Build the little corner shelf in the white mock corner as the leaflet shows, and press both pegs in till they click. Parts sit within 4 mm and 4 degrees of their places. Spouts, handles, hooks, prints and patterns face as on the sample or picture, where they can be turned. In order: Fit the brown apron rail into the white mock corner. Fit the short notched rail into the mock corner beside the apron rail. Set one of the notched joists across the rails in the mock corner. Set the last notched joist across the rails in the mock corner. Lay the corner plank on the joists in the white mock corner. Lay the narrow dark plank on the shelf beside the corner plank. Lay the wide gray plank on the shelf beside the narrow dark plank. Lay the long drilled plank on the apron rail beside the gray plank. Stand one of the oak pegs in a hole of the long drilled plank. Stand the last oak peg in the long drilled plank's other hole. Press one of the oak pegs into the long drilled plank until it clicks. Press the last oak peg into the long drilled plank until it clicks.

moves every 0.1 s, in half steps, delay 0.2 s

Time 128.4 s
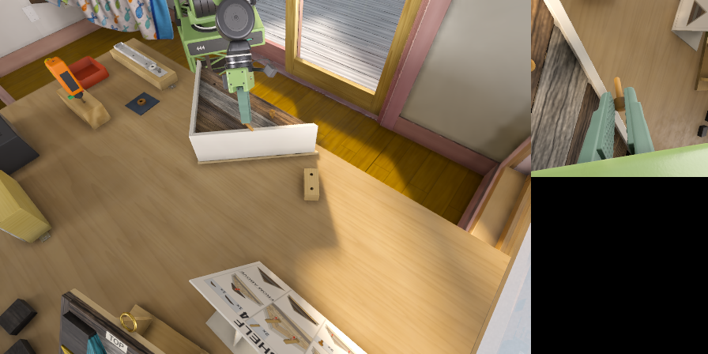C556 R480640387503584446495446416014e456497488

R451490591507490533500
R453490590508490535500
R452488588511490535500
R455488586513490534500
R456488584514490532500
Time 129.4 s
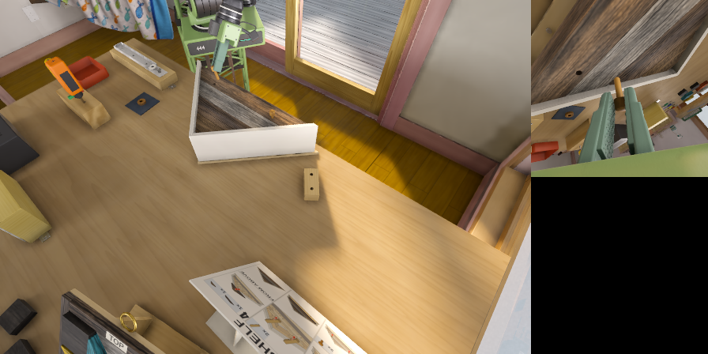C556 R454634435461582458541475412014e455484516

R488532523520494520500
R493534511514498514500
R495530504509500508500
R498518501505500503500
hold
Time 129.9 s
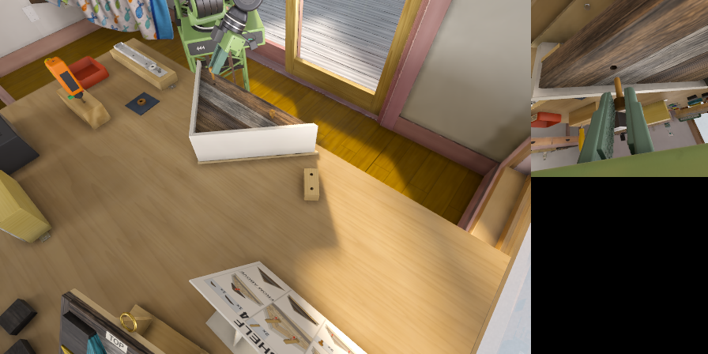C556 R450642442447579470548498412014e461488509

hold
hold
R500502500
R500506500
R500510500
R500512500
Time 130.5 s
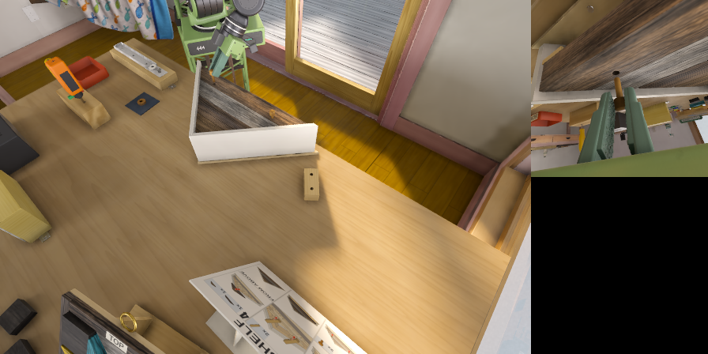C556 R450644442447579471548500412014e463489506

R501512502
R500512500
R500512500
R500512500
R500510500
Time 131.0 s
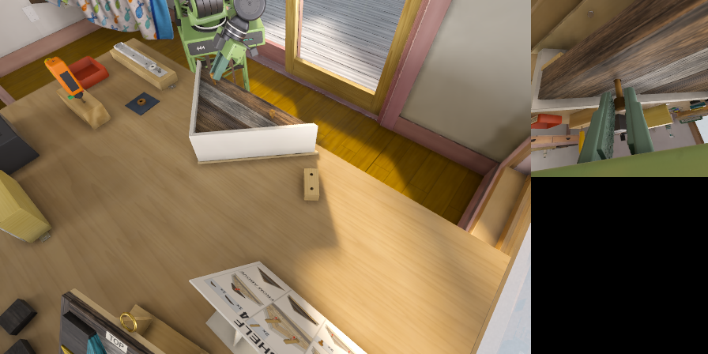C556 R450647442447579471548500412014e464491503

R500510500
R500512500
hold
hold
hold
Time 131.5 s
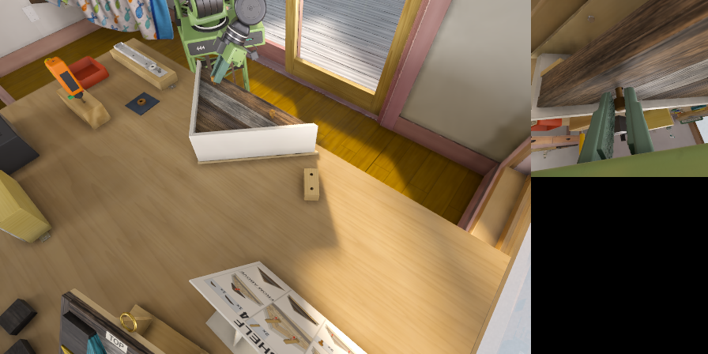C556 R450650442446579471548500412014e465492501

hold
R500502500498500501510
hold
hold
hold
hold
